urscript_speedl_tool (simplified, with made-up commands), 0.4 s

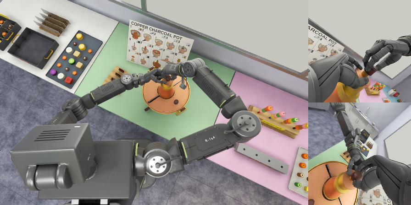R 73 863 366, 1 100 -1, -89 2 46, 20, tips 12 24 104, 20 57 106, 5 55 105, -8 34 52, -17 33 47. L 60 895 370, 90 4 -43, -43 1 -90, 14, tips 18 -22 104, 16 -60 106, 5 -37 62, -8 -34 55, -17 -33 49. Base. Camera 1228, 0 96 26, 100 0 0

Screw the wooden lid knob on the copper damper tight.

right: speedl(in_tool([0.001, 0.001, 0.000, 0.00, 0.01, 1.72]), a=5)
right: rq_move(241)
right: set_thumb([0.000, 0.008, -0.002])
right: set_index([0.000, -0.004, -0.001])
right: set_middle([0.000, -0.004, -0.001])
right: set_ring([0.000, -0.001, -0.006])
right: set_little([-0.001, 0.000, -0.006])
left: speedl(in_tool([0.000, 0.000, 0.000, 0.00, 0.00, 0.00]), a=5)
left: rq_move(205)
left: set_thumb([0.000, 0.000, 0.000])
left: set_index([0.000, 0.000, 0.000])
left: set_middle([0.000, 0.000, 0.000])
left: set_ring([0.000, 0.000, 0.000])
left: set_little([0.000, 0.000, 0.000])
set_base([0.000, 0.000, 0.000])
